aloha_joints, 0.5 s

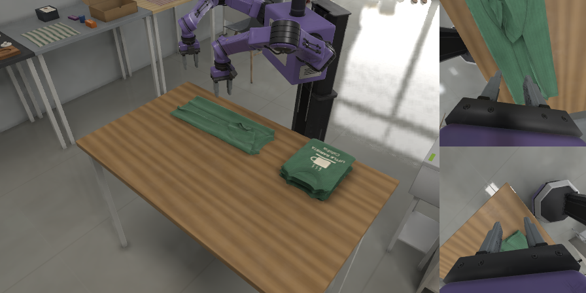R joints 109 55 69 109 -51 -99 -10, 483 -230 133, 0 0 -100, -100 -1 0, 47. L joints 129 27 53 116 -42 -74 3, 412 78 140, 0 0 -100, 100 2 0, 47. Torso joints 718. Base. Camera 805 1321 941, -22 -73 -65, -95 30 -2
[2.259, 0.468, 0.928, 2.028, -0.733, -1.289, 0.050, 0.50, 1.901, 0.968, 1.209, 1.899, -0.895, -1.719, -0.172, 0.50, 0.718, 0.000, 0.000, 0.000]

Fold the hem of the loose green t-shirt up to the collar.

[2.099, 0.427, 0.998, 1.782, -0.741, -1.391, -0.281, 0.50, 1.907, 0.871, 1.160, 1.882, -0.918, -1.635, 0.118, 0.50, 0.718, 0.000, 0.000, 0.000]
